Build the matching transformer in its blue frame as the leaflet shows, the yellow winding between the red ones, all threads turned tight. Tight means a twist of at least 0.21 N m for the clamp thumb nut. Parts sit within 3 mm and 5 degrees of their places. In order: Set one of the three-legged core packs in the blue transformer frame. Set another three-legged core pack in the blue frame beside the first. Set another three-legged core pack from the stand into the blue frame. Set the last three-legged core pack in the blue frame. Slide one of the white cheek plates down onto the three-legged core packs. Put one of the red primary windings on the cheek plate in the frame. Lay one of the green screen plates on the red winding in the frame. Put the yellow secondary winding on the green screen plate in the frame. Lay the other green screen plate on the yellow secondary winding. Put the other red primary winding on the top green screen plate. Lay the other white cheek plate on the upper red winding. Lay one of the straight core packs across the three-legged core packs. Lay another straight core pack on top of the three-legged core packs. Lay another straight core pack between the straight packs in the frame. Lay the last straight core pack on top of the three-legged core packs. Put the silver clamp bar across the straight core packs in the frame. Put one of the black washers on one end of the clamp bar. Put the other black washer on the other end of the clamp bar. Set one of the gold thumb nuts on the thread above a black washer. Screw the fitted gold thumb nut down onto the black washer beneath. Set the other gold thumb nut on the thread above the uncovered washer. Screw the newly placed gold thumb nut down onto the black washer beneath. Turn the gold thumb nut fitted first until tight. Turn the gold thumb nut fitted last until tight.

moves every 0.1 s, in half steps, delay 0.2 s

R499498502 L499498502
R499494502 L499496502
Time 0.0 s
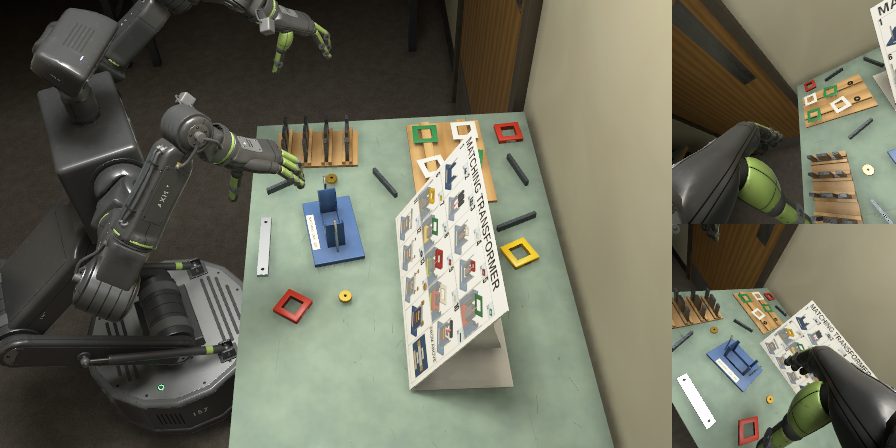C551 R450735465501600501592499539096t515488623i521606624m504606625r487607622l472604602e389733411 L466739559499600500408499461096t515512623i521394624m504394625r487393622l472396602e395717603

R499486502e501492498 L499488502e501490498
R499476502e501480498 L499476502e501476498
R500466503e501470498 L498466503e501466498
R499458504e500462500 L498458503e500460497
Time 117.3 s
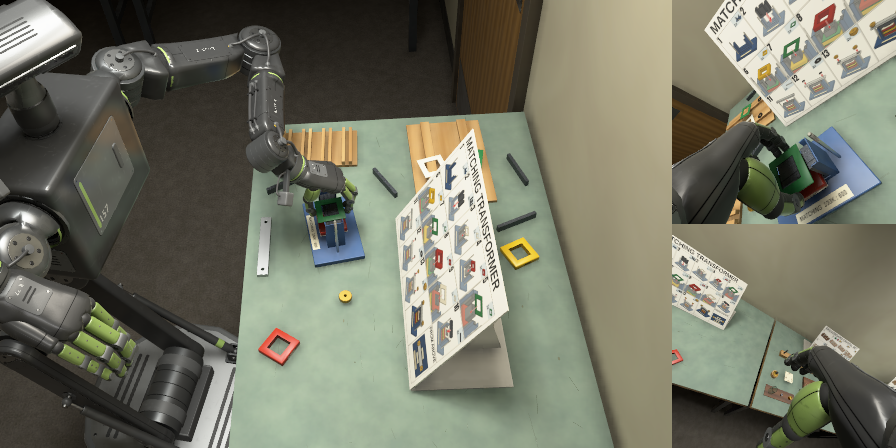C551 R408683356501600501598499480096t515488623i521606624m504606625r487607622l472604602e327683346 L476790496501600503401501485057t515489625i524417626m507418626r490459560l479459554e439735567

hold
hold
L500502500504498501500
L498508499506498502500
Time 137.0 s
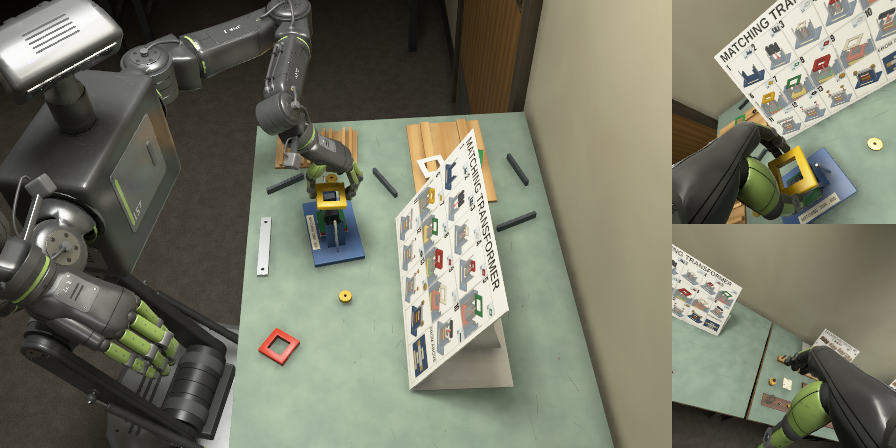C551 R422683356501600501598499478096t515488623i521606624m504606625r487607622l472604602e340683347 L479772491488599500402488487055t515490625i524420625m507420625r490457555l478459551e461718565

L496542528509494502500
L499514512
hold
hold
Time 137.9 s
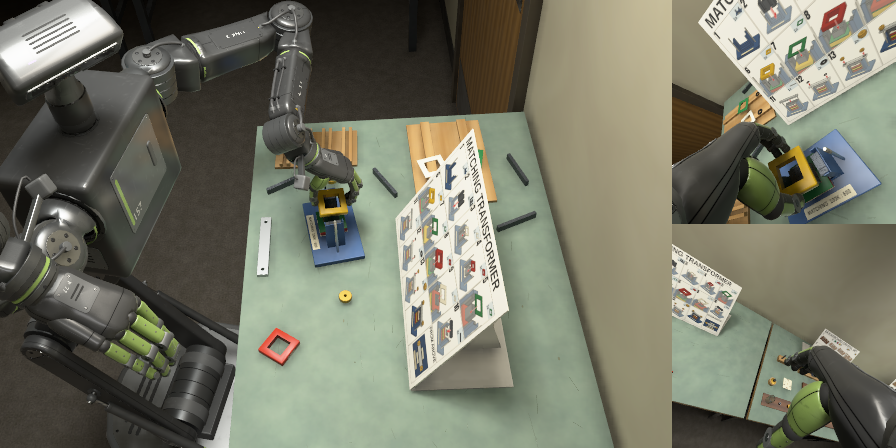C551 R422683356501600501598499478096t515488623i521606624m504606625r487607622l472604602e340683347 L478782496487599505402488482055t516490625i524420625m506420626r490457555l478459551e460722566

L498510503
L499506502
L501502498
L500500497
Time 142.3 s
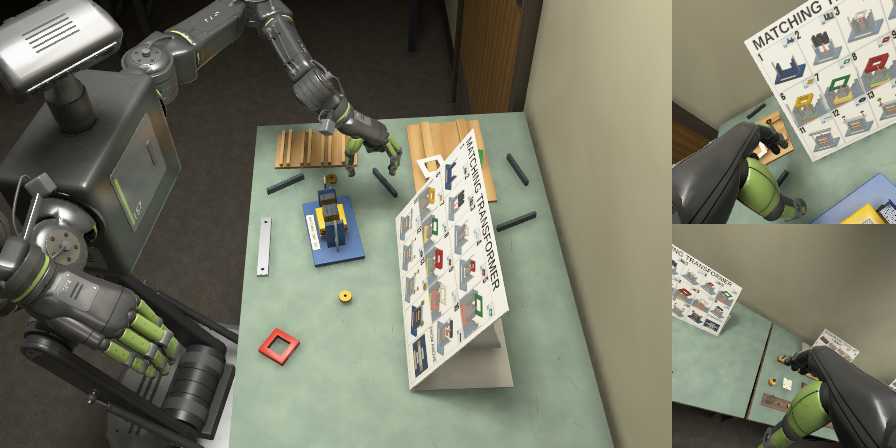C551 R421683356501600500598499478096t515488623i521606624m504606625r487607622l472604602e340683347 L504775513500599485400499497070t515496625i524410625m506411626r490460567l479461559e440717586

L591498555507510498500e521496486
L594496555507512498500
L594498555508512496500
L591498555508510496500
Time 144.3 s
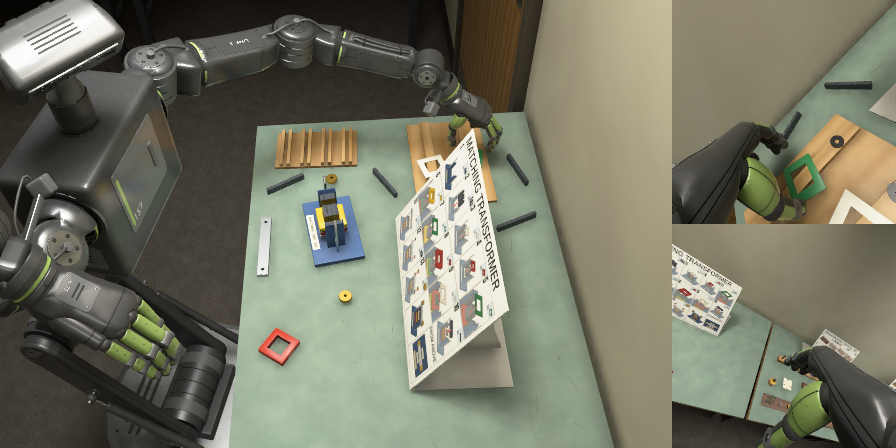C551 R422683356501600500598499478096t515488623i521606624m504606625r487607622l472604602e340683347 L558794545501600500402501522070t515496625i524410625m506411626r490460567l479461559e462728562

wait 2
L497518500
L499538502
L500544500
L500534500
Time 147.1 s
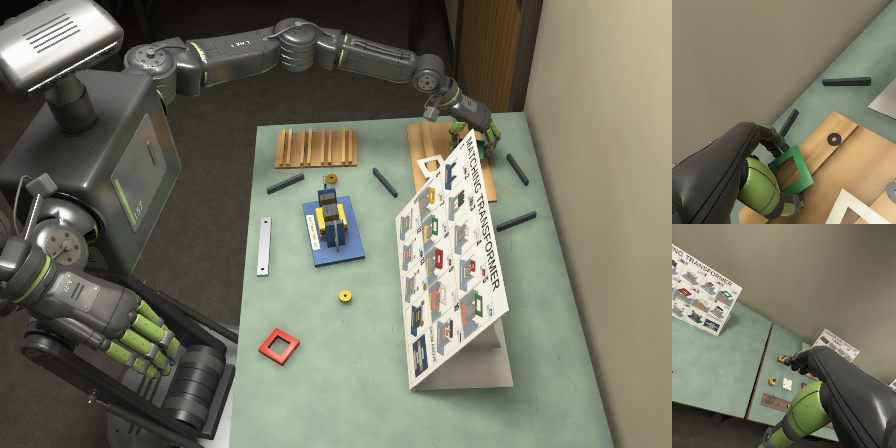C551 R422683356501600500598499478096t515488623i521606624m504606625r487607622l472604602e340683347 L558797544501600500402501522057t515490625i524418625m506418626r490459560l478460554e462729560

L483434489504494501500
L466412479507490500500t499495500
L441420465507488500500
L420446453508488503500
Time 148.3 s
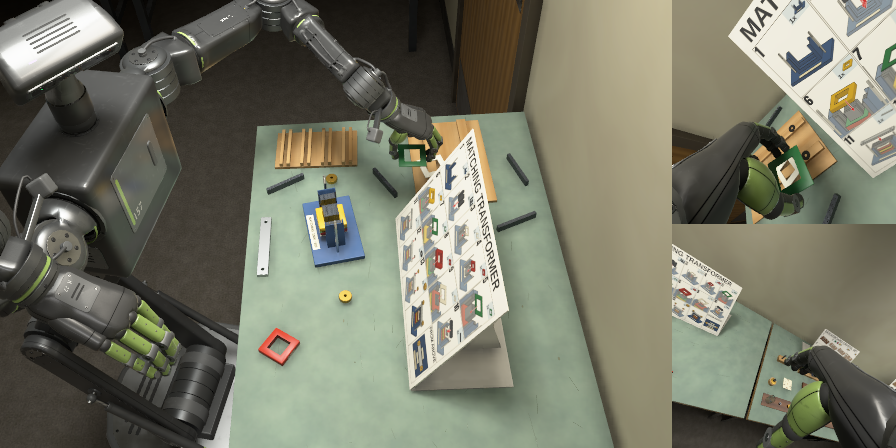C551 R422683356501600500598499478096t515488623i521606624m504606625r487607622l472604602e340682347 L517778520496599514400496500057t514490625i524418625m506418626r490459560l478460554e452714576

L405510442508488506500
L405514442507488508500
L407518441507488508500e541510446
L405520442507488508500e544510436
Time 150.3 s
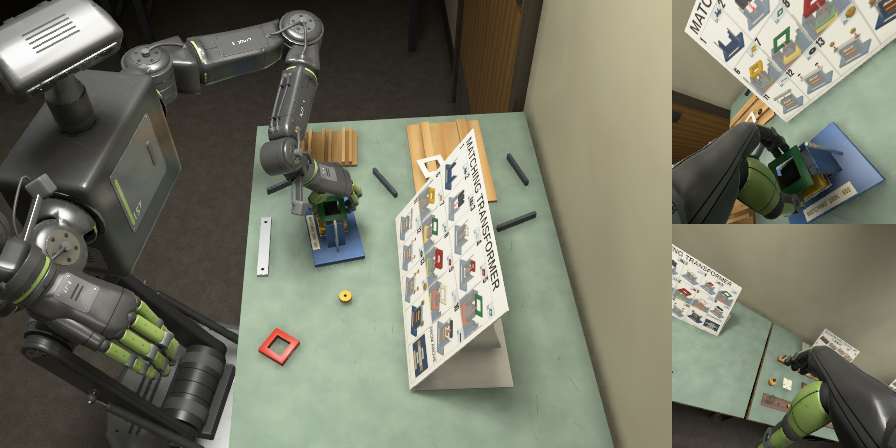C551 R422683356501600501598499478096t515488623i521606624m504606625r487607622l472604602e340683347 L478788495488597521402492483057t515490625i524418625m506418626r490459560l478460554e466722556

L493502502498500499500
L492500501499500494500
L492500501498502486500
L493500502495502481500
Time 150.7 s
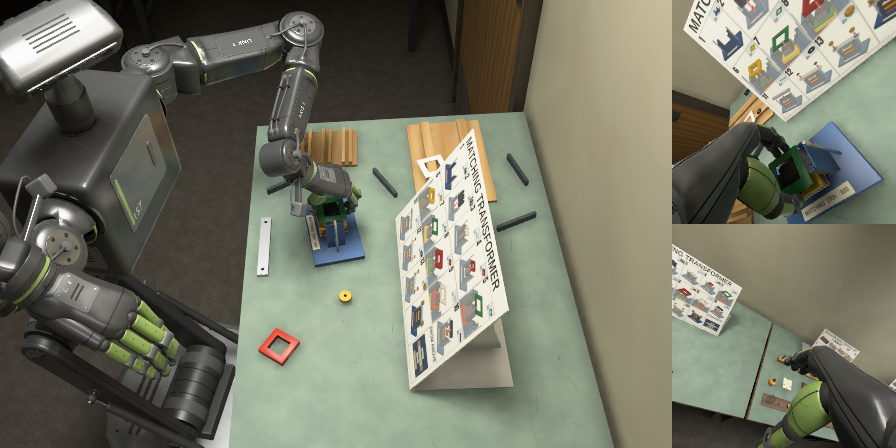C551 R422683356501600501598499478096t515488623i521606624m504606625r487607622l472604602e340683347 L477788495490597521402493483057t514490625i524418625m506418626r490459560l478460554e466722555

L494500508488502486500
L497502510483500492500
L499504512474500495500
L498506509469500494500e465500556
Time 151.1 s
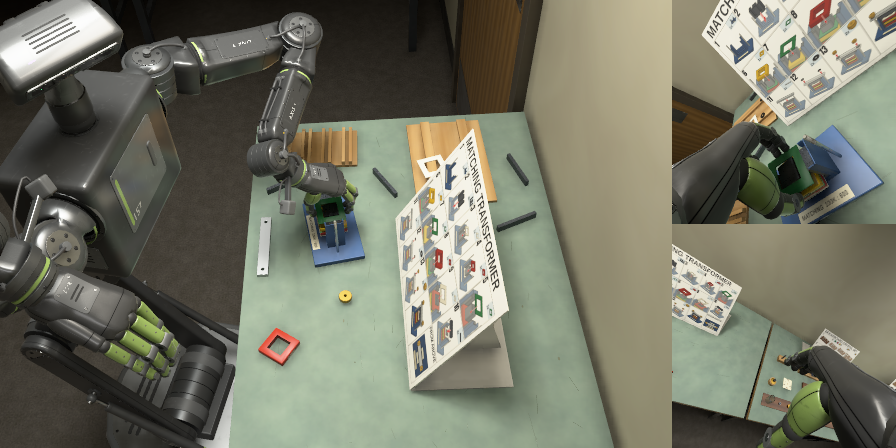C551 R422684356501600501598499478096t515488623i521606624m504606625r487607622l472604602e340683347 L476789496500599513401502484057t515490625i524418625m506418626r490459560l478460554e464724559

L498502506480500497500
L498500503493500500500
hold
hold
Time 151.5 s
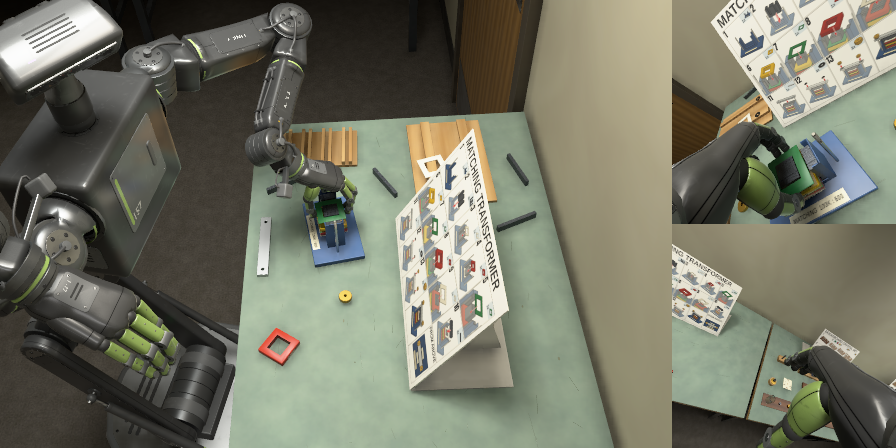C551 R421683356501600500598499478096t515488623i521606624m504606625r487607622l472604602e340683347 L476790496502600499401502483057t515490625i524418625m506418626r490459560l478460554e459724567

L500504500503498500500
L500508500504498501500
L500506500
L500504500
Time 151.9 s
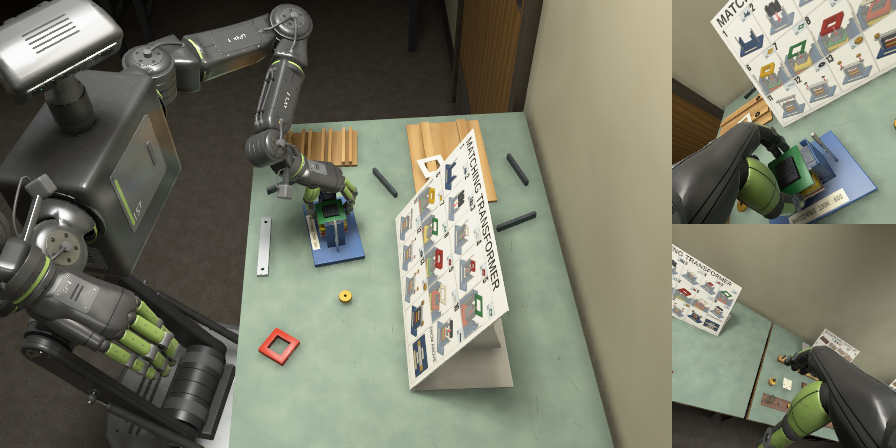C551 R421683356501600501598499478096t515488623i521606624m504606625r487607622l472604602e340683347 L476791496502600500402502483057t515490625i524418625m506418626r490459560l478460554e459725566

L499508502501500498500
L499512502t500496500i500502500m500502500
L499508502500500500500t500499500i500501500m500501500
Lt500501500i500499500m500499500
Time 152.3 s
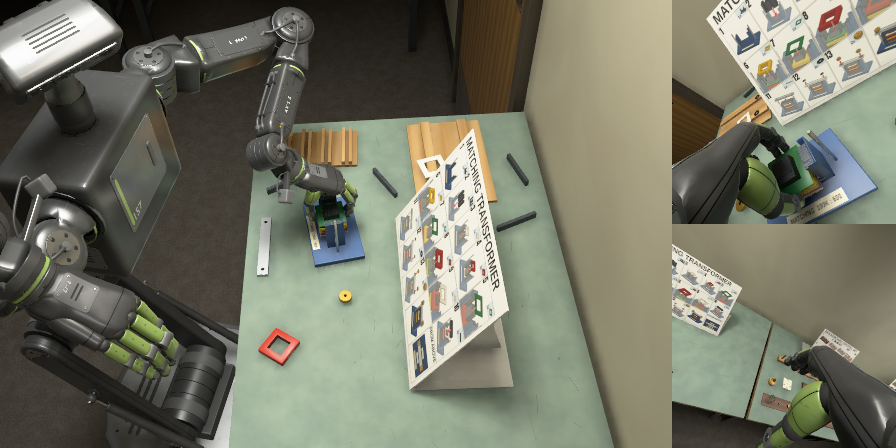C551 R421683356501600500598499478096t515488623i521606624m504606625r487607622l472604602e340683347 L476793496502600501402502482057t515490625i524418625m506418626r490459560l478460554e460726565

Lt500503500i500497500m500497500
Lt500503500i500497500m500497500
hold
L499496502t500501500i500497500m500497500r500500502l500500502
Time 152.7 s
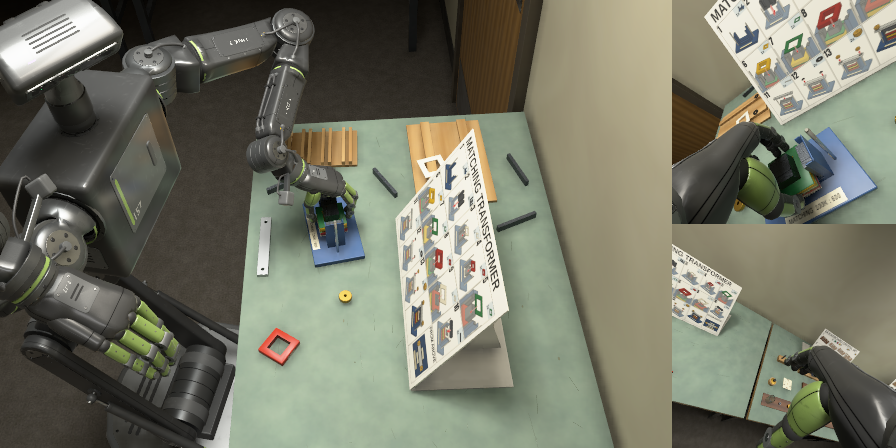C551 R421683356501600501598499478096t515488623i521606624m504606625r487607622l472604602e340683347 L476793496502600501402502483062t515492625i524416625m506415626r490459560l478460554e460726565

L500488503i500498500r500501504l501502503
L500476503r500501505
L499450502r500501503l501501503
L498426496500502500500t500507500i500493500m500493500r500500502l500500503e504460501
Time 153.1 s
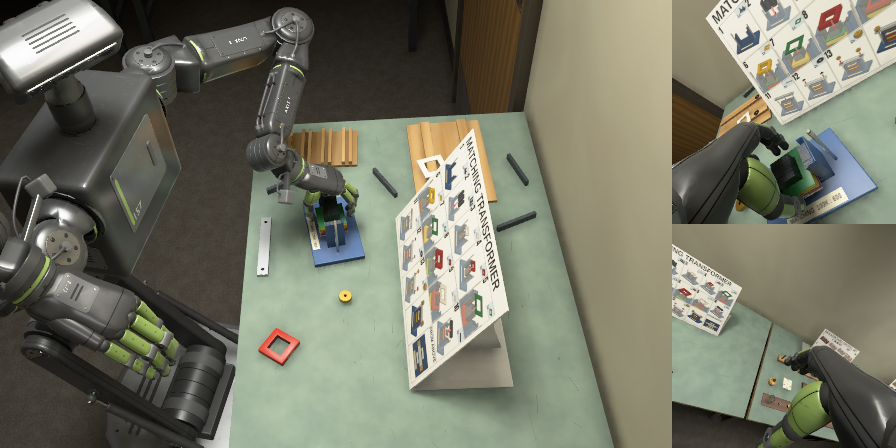C551 R422683356501600501598499478096t515488623i521606624m504606625r487607622l472604602e340683347 L476791496502600501402502483065t515493625i524413625m506413626r491460564l479461557e460725565

L489420469500508500500l500500501e521458479
L476426439500516500500l500500501e537464445
L468440417502524501500
L467452409500528503500
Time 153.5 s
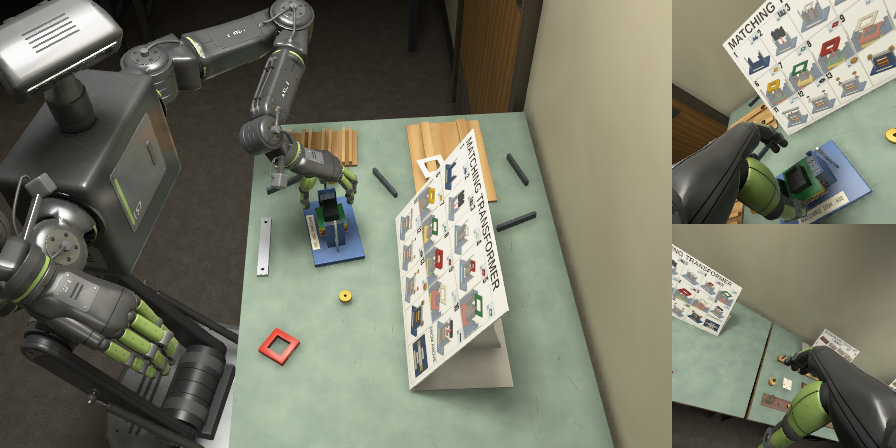C551 R421683356501600500598499478096t515488623i521606624m504606625r487607622l472604602e340683347 L474775490502600501401502488078t515499625i524407626m506406626r491460565l479461559e464717561

L465468405499528502500
L464478402499528502500e534486400
L463490401500528500500
L462496402500528500500
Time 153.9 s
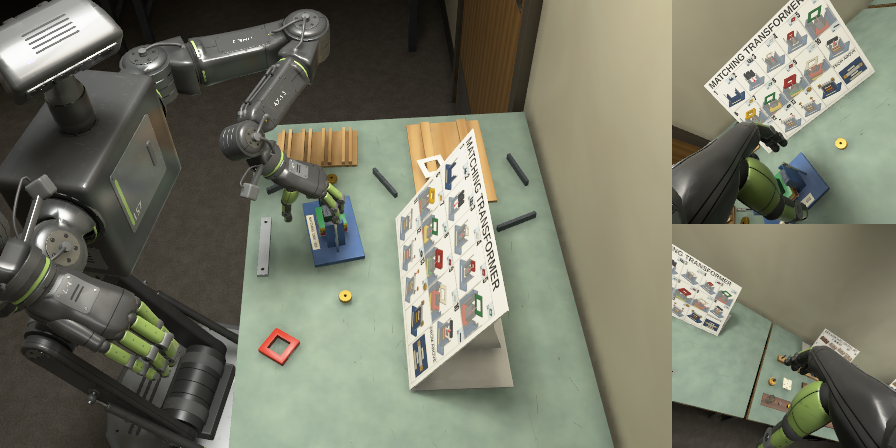C551 R422684356501600501598499478096t515488623i521606624m504606625r487607622l472604602e340683347 L467768469501600501400501509079t515500625i524406625m506406626r491460566l479461559e472714541

L460504401499528502500
L462514402499528502500e505508408
L465530408499528502500e499512416
L467544414499528502500
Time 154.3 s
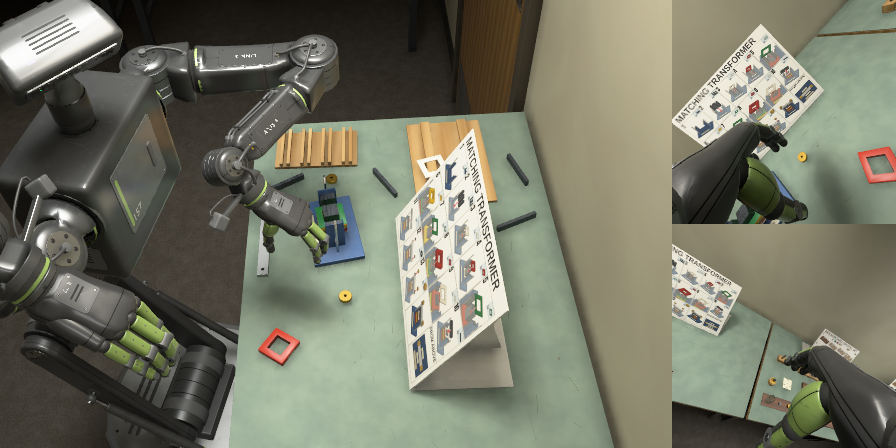C551 R422684356501600500598499478096t515488623i521606624m504606625r487607622l472604602e340682347 L459769447500600501404500529079t515500625i524406625m506406626r491460566l479461559e475715519

L472562425499528502500
L475578438498528499500
L479590449498526499500e486552462
L483590459499522502500e486546469
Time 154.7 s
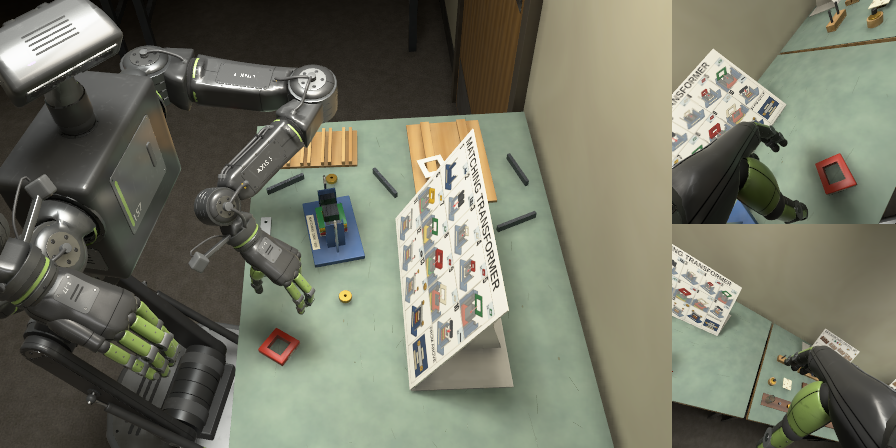C551 R422684356501600501598499478096t515488623i521606624m504606625r487607622l472604602e340682347 L453782430500600501413499549079t515500625i524406625m506406626r491460566l479461559e473722506

L490558480499512502500
hold
hold
L499498504
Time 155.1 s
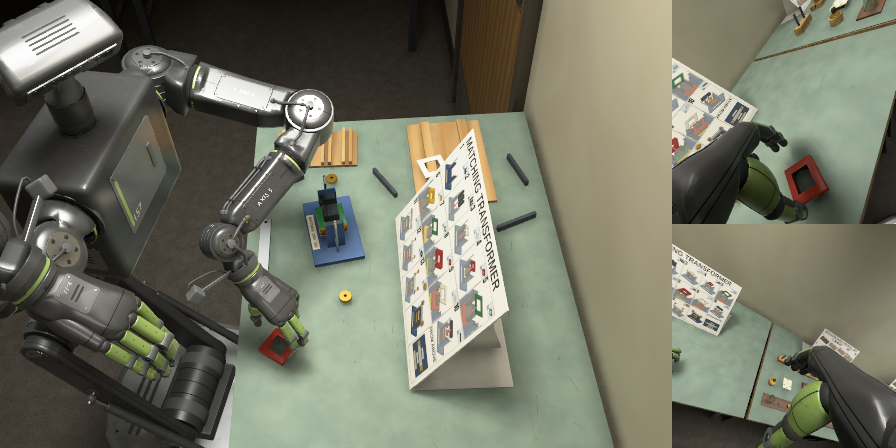C551 R422684356501600501598499478096t515488623i521606624m504606625r487607622l472604602e340682347 L450795424499600501418499558079t515500625i524406625m506406626r491460566l479461559e471728501

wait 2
L500498503
L499498504
L499498504
hold
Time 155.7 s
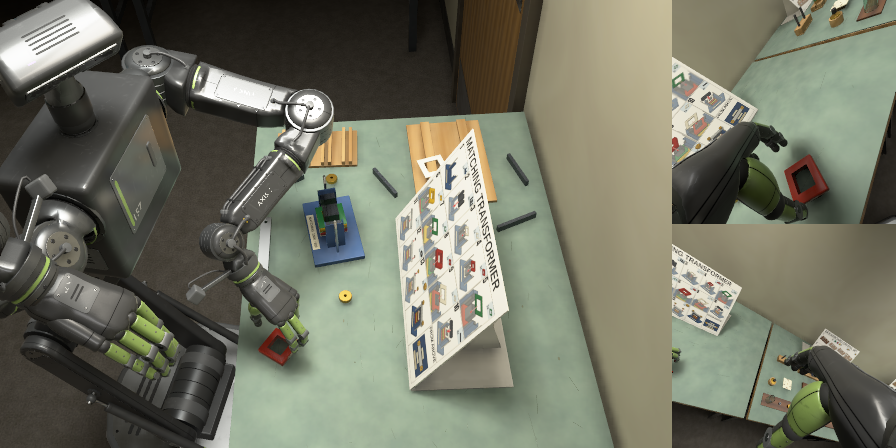C551 R422684356501600501598499478096t515488623i521606624m504606625r487607622l472604602e340682347 L451795424499600501418499557079t515500625i524406625m506406626r491460566l479461559e471729502

hold
L499524502
L498546503
L498548503
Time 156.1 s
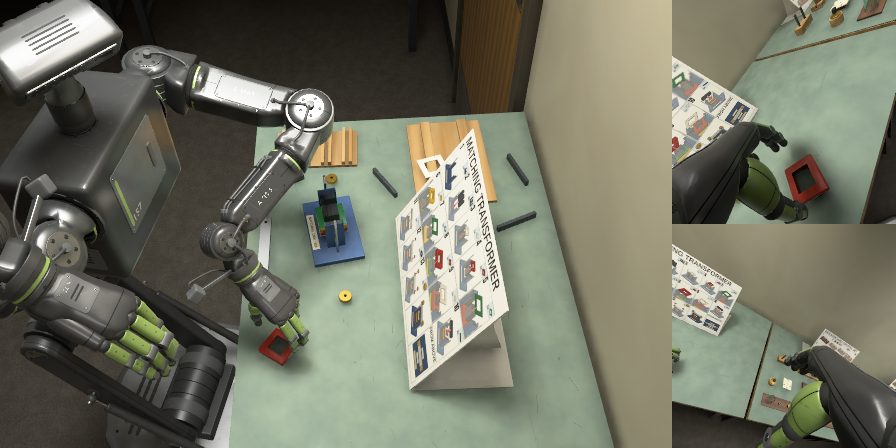C551 R421683356501600501598499478096t515488623i521606624m504606625r487607622l472604602e340682347 L451796424499600501418499557079t515500625i524406625m506406626r491460566l479461559e471730502

L499534502
L499524502
L499514502
L499506502e499498494
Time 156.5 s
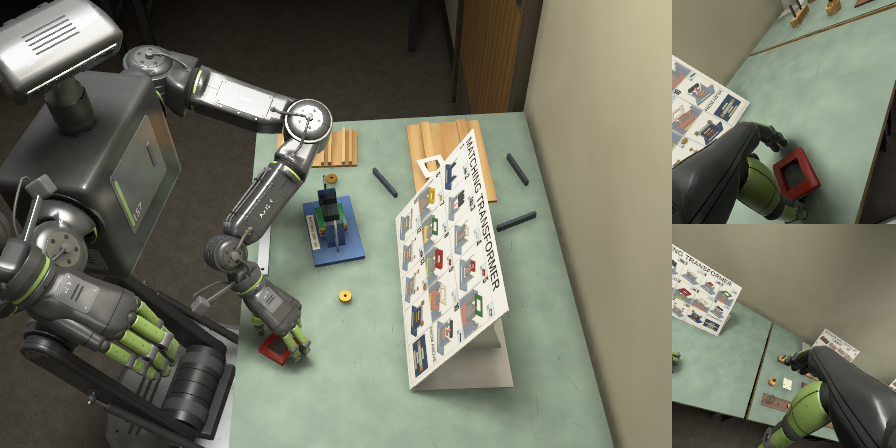C551 R422683356501600501598499478096t515488623i521606624m504606625r487607622l472604602e340682347 L450805425499600501418499557079t515500625i524406625m506406626r491460566l479461559e469735502

hold
hold
Lt500496500i500505500m500505500
Lt500490500i500512500m500511500
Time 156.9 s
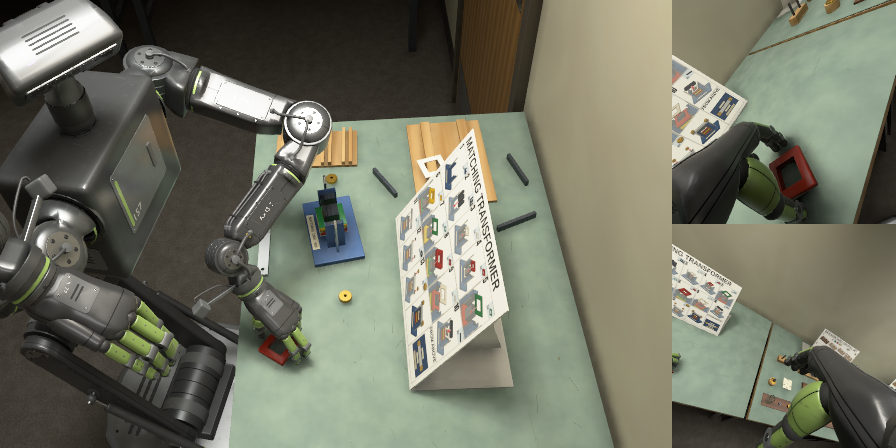C551 R422684356501600501598499478096t515488623i521606624m504606625r487607622l472604602e340682347 L450806424499600501418499557079t515500625i524406625m506406626r491460566l479461559e469735501

Lm500512500
Lt500491500i500511500m500512500
Lt500501500i500505500m500505500
Lt500502500i500501500m500500499
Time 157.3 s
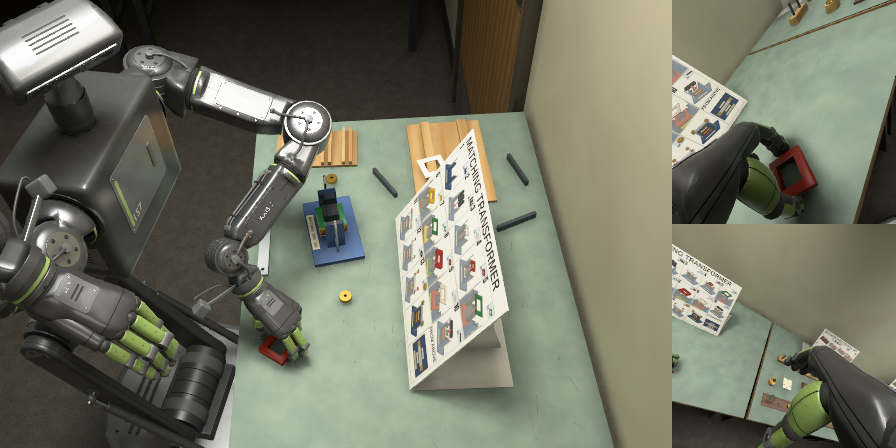C551 R422683356501600501598499478096t515488623i521606624m504606625r487607622l472604602e340682347 L450806424499600501418499557058t515491625i524418626m506418626r491460566l479461559e469735502

Lt501496500i500501500m500501499
Lt501489500i500502500m500504499r500500497l500500498
Lt501489499i499504499l501500497
L499494502t500489499i499507499m500506499
L499488502m500507499r500500497l501499497
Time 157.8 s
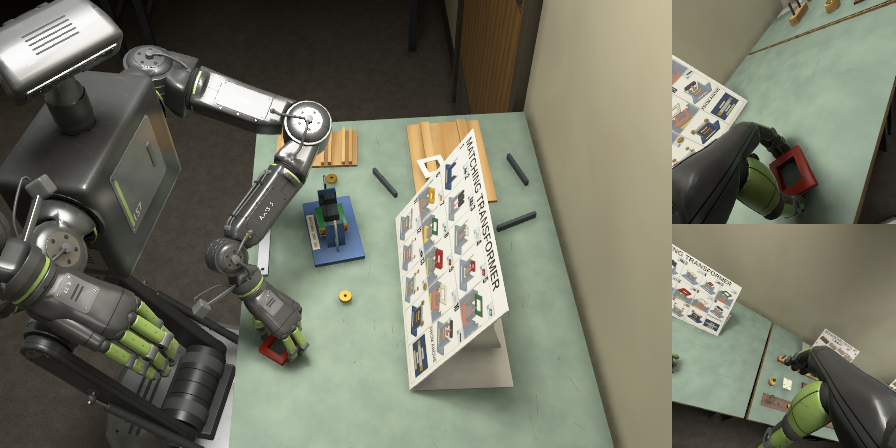C551 R422683356501600501598499478096t515488623i521606624m504606625r487607622l472604602e340682347 L450806425499600501418499557056t515491625i524419626m506419625r491460564l479461558e469735502

L499478502t500489499i500508499m500508499
L498470503m500507499r499500497l500500498
L498458503t500488499r499500497l500500498
L500452503
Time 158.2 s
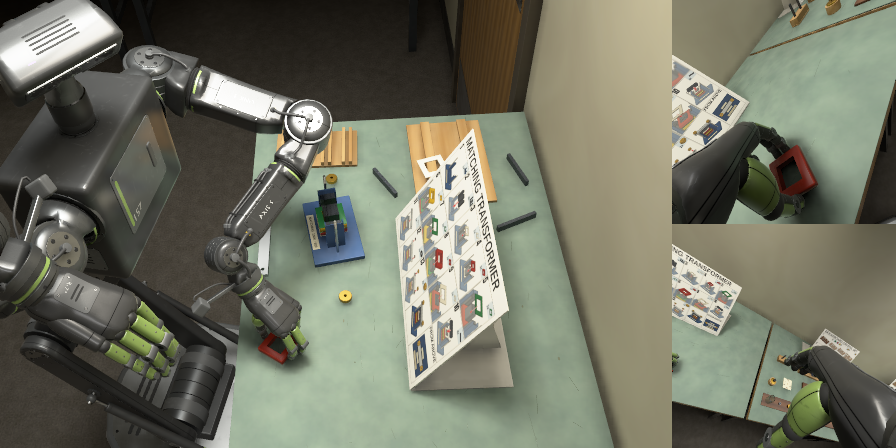C551 R422684356501600501598499478096t515488623i521606624m504606625r487607622l472604602e340682347 L450803424499600501418499557055t515491624i524421625m506421625r491460561l479460555e470733502

L499466502
L499486502i499506500r500499498l500499498
hold
hold
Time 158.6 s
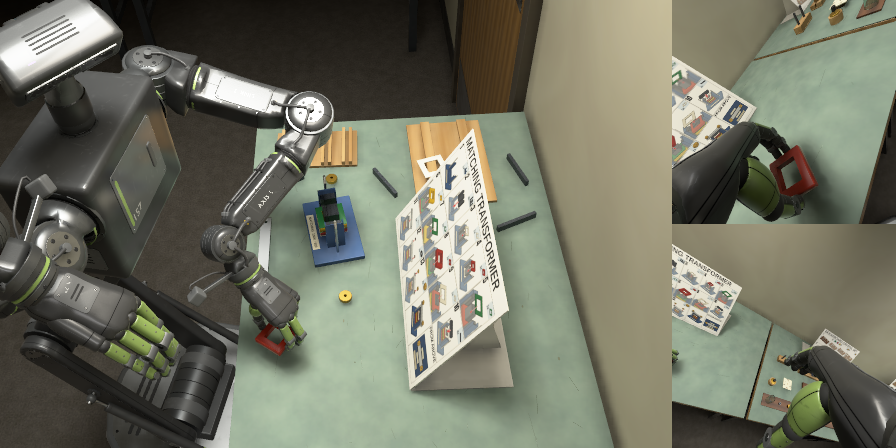C551 R422683356501600501598499478096t515488623i521606624m504606625r487607622l472604602e340682347 L450796425499600501418499557055t515492624i524421625m506421625r490460558l479461553e471730502

L511464531503490500500e507474513
L522432560506482499500r500498499l500499499e514454534
L527420574508476499500e517444543
L527424576508472499500
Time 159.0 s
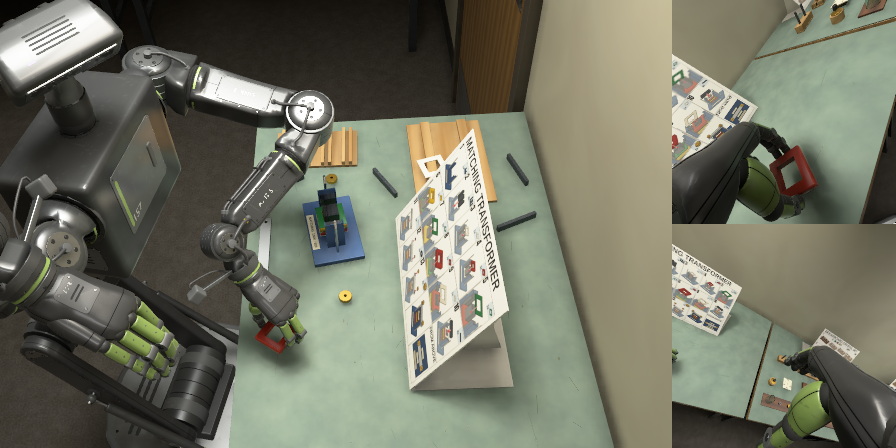C551 R422684355501600501598499478096t515488623i521606624m504606625r487607622l472604602e340682347 L452791428500600502415498553055t515491624i524421626m506421625r490459557l478460551e473725506

L531430582511470499500
L533438586513470500500
L533448591512472501500e504462561
L535458595512472501500e501446571
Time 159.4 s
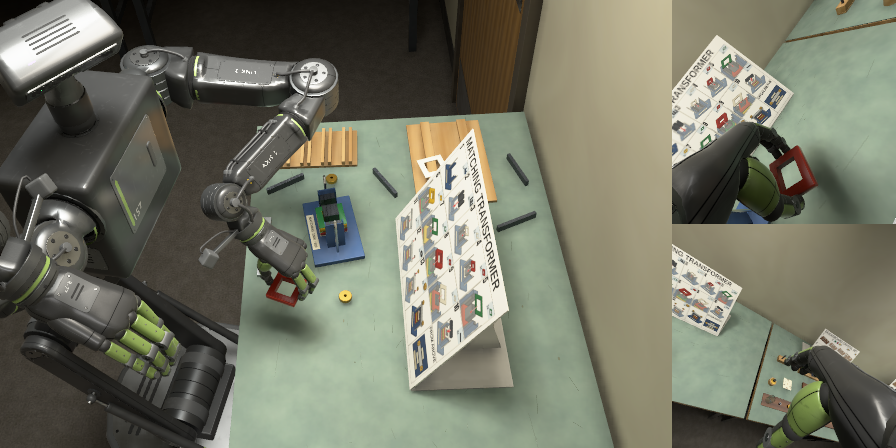C551 R422683356501600501598499478096t515488623i521606624m504606625r487607622l472604602e340682347 L459776445499600509406496535055t515491624i524421626m506421625r490458556l478459551e475716517

L539472600512472501500e494446576
L540482602510470503500e489464583
L538492602510470503500e485486582
L539498600510472503500e481494581
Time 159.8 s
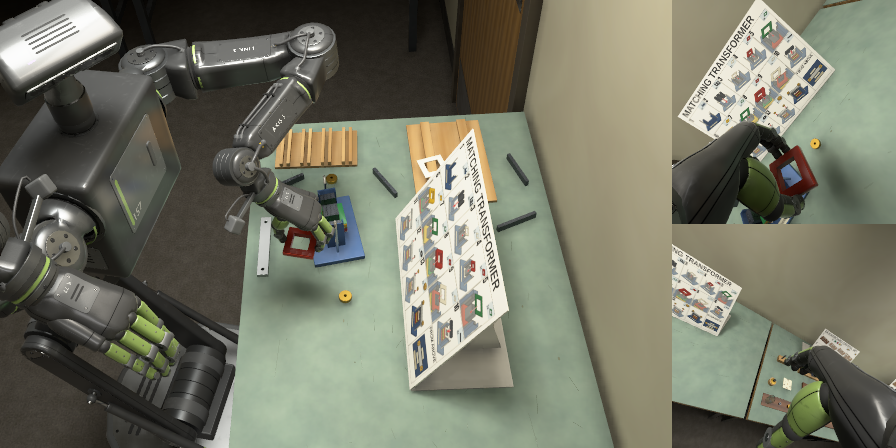C551 R422684356501600501598499478096t515488623i521606624m504606625r487607622l472604602e340682347 L467769465495599516401493514055t515491624i524421626m506421625r490458556l478459551e473707534

L539514600510472503500e476504580
L538528595509472505500e475514569
L530556576509474505500e483532548
L520572553508480503500e493536520
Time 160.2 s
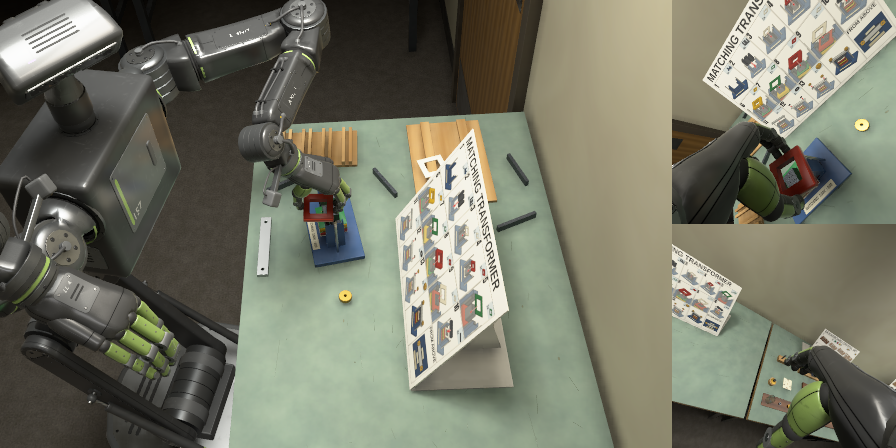C551 R422684356501600501598499478096t515488623i521606624m504606625r487607622l472604602e340683347 L475771487489597521401490493055t515491624i524421626m506421625r490458556l478459551e468708551

L509554527504488501500
hold
L499498502
hold
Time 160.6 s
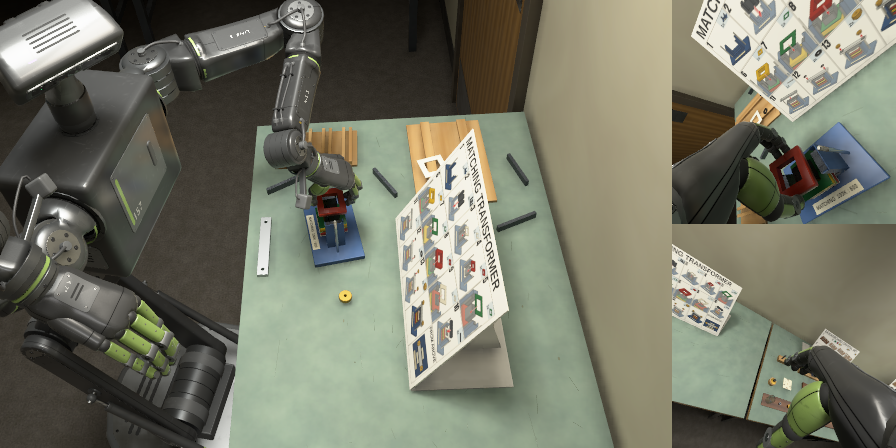C551 R422683356501600501598499478096t515488623i521606624m504606625r487607622l472604602e340683347 L478782496484596524403488480055t515491624i524421626m506421625r490458556l478459551e467713554

hold
L499498502
L500502500499500502500
L500510500499498504500
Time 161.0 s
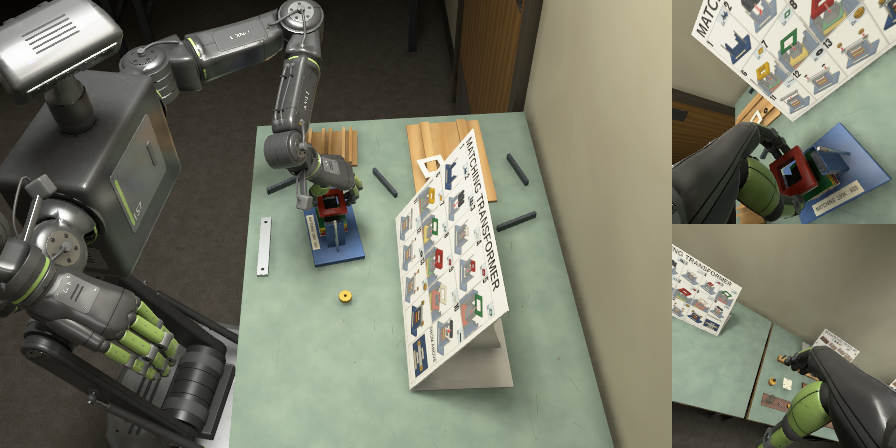C551 R422683356501600501598499478096t515488623i521606624m504606625r487607622l472604602e340683347 L478782496484596524403489480055t515491624i524421626m506421625r490458556l478459551e467713554

L500514500499498504500
L499510502
L499506502
L498502499
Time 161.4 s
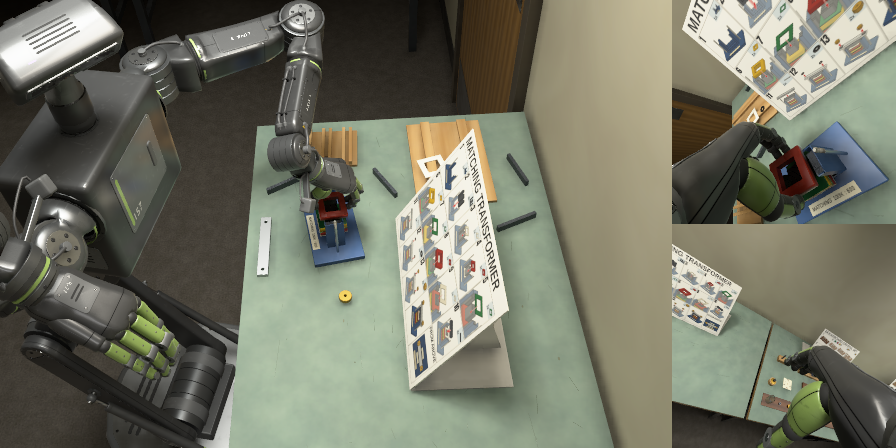C551 R422684356501600501598499478096t515488623i521606624m504606625r487607622l472604602e340683347 L478785496481595523403486479055t515491624i524421626m506421625r490458556l478459551e467714554

L498502499
L499502502
L496502502
L493500502500500497500t502487499r500499500
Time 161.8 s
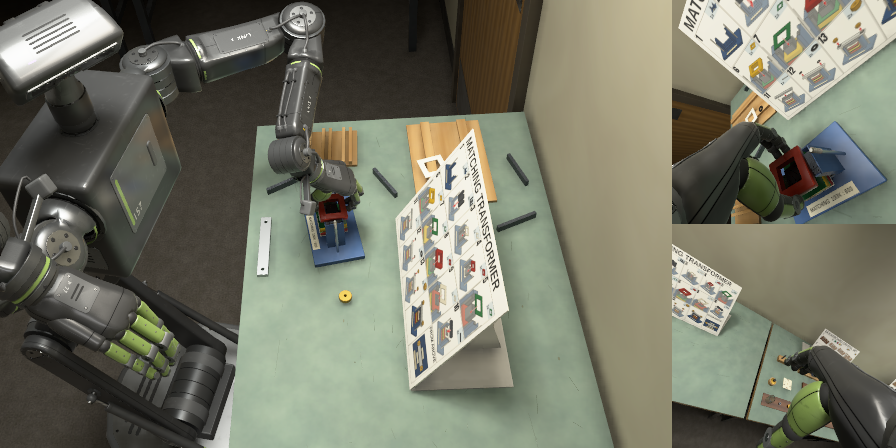C551 R422683356501600501598499478096t515488623i521606624m504606625r487607622l472604602e340683347 L478786496482596523403486479055t514491624i524421626m506421625r490458556l478459551e468715553

L492498501499500492500
L490498503496500482500
L492498504492502481500
L494500508486502489500
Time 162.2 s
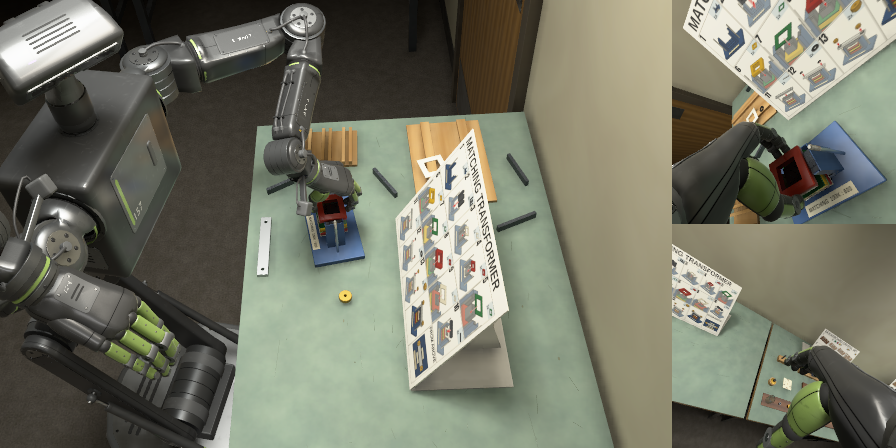C551 R422683356501600501598499478096t515488623i521606624m504606625r487607622l472604602e340683347 L477786496488597522402493479055t514491624i524421626m506421625r490457556l478459551e468716553

L497502510479500494500
L497506513471498495500
L499504512472500496500
L497500508484500498500
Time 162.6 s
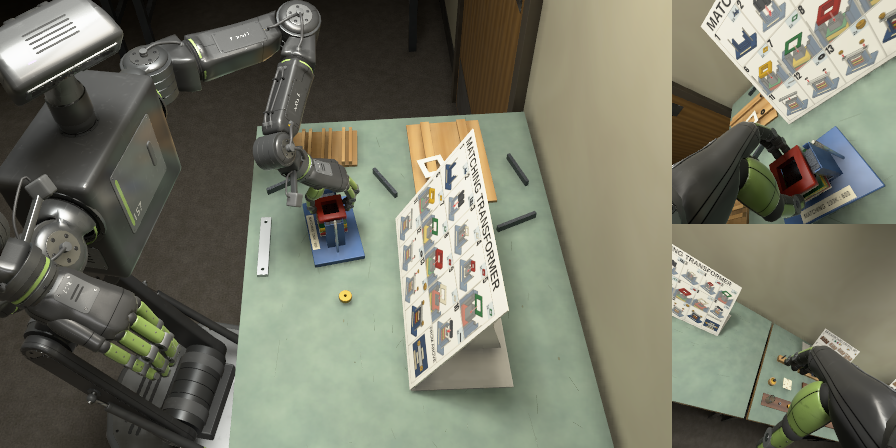C551 R422684356501600501598499478096t515488623i521606624m504606625r487607622l472604602e340683347 L477787497495600507402496480055t515491624i524421626m506421625r490457556l478459551e463718562

Le496494505
hold
L500498500
hold
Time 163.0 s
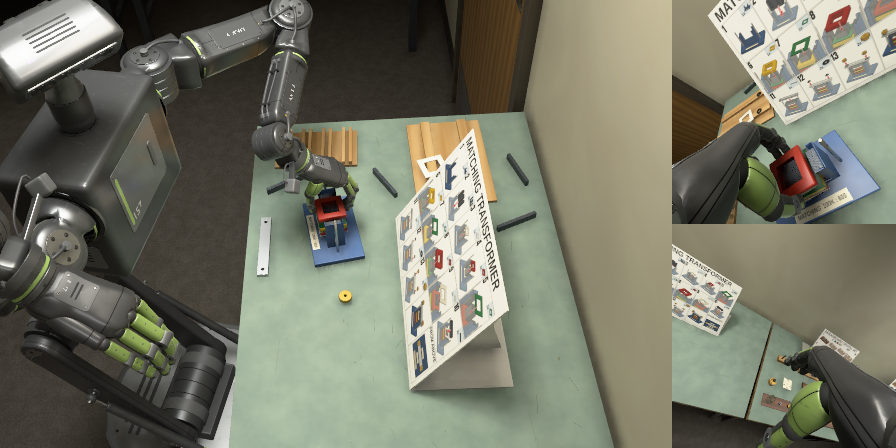C551 R422683356501600500598499478096t515488623i521606624m504606625r487607622l472604602e340683347 L477787497496600500402496480055t515491624i524421626m506421625r490457556l478459551e460718566

L497500500501502496500
L496504502504506488500
L496510502504508485500
L497512500502504491500
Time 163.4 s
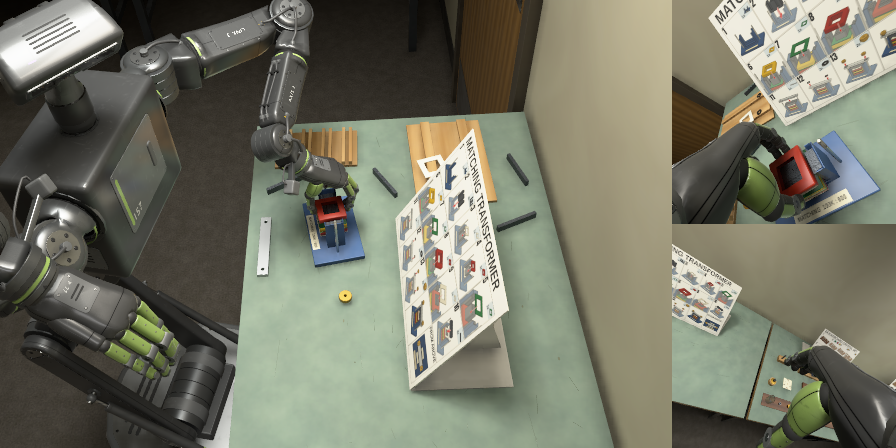C551 R422683356501600500598499478096t515488623i521606624m504606625r487607622l472604602e340683347 L477788497499600502402500482055t515491624i524421626m506421625r490457556l478459551e461718565

L499512502t500494500i500503500m500503499
Lt499500500i500501500m500501500
Lt500502500i500498500m500498500
Lt500504500i500496500m500496500
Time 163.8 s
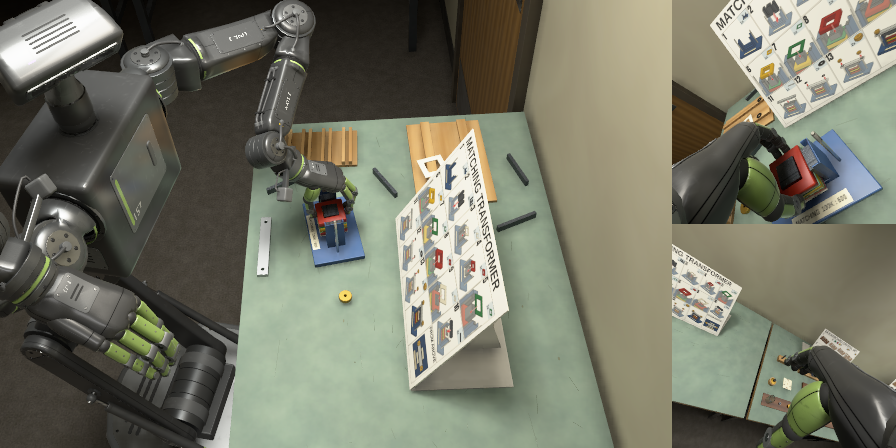C551 R422683356501600501598499478096t515488623i521606624m504606625r487607622l472604602e340683347 L477791497503600503401504484057t515492624i524420626m506420625r490457556l478459551e461721564

Lt500505500i500491500m500491500r500501502l500501501
Lr500500504l500501503
Lt500499500i500496500m500495500r500501504l501502506
Lt500498500m500499500r500502506l500500504
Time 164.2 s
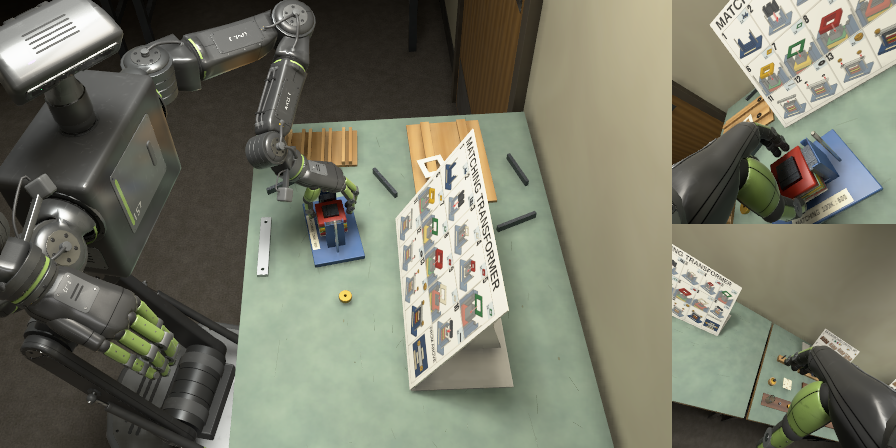C551 R421683356501600501598499478096t515488623i521606624m504606625r487607622l472604602e340683347 L477790497503600503401504484069t515497624i524413626m506413625r490458558l478459552e461720564

L499494502r500502505l500500503
L499484502t500499500r500501504l500500502
L499468502
L499450502r500500502l500500502
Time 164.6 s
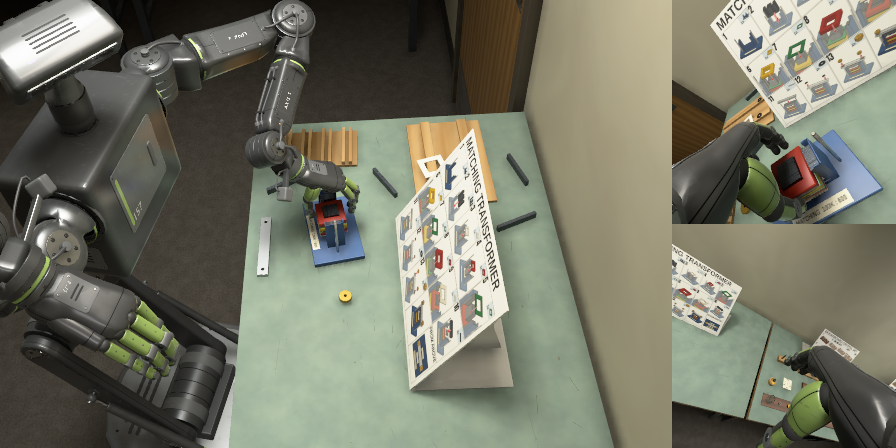C551 R422683356501600501598499478096t515488623i521606624m504606625r487607622l472604602e340683347 L477789497503600503401504484068t515495624i524412626m506412625r490460564l478460557e461720564

L517446513t500501500i500498500m500499500
L549452538500498500500e470464545
L575464557500496500500l501501501e457464553
L584474565499496502500m500499500l501501501e455478549
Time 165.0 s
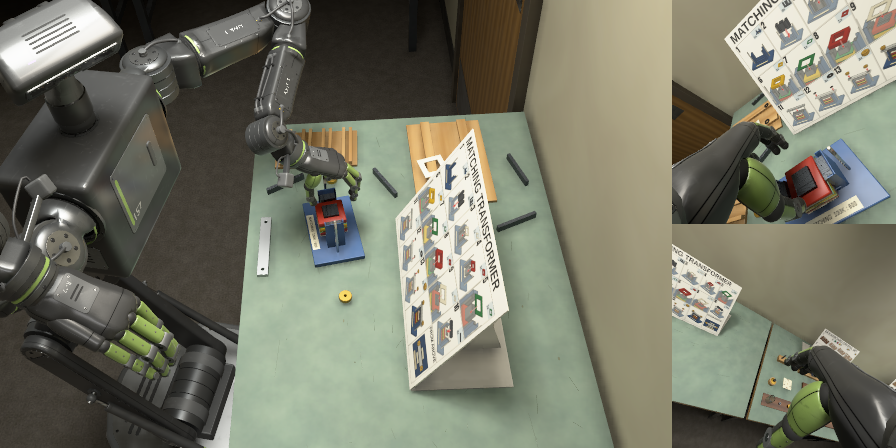C551 R421684356501600501598499478096t515488623i521606624m504606625r487607622l472604602e340683347 L482779500503600503401504483069t515495624i524411626m506411625r490460566l478460558e458714570

L586484566499496502500e460488542
L587490564500496500500e470496530
L587494564498494499500e478498519
L587498564498494499500
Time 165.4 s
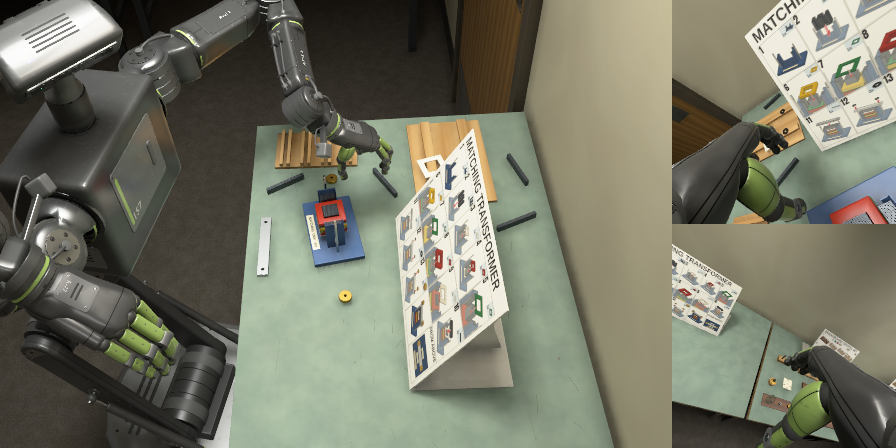C551 R421683356501600500598499478096t515488623i521606624m504606625r487607622l472604602e340683347 L500775514502600502402502480070t515496624i524410626m506410625r490460566l479461559e449710578

L584504565
L582516563500496500500
L580532559500494500500
L576546556500494500500
